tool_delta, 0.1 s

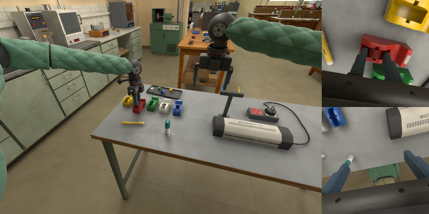R 202 280 538, 0 100 0, 96 0 -27, 110. L -141 483 711, 0 100 0, 27 0 96, 32. Camera 547, 0 59 81, 100 0 0

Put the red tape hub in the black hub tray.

R500500500500500500500 L501500505500500500500
